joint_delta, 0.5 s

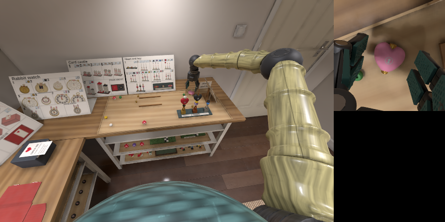R joints 106 33 52 68 108 66 65, 961 -325 73, 11 -8 -99, -59 -81 0, 68. Torso joints 575. Base. Head -7 45. Camera 131 -10 651, 70 -9 -71, -12 -99 0

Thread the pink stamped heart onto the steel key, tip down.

R476497492499491474519500 B500500500
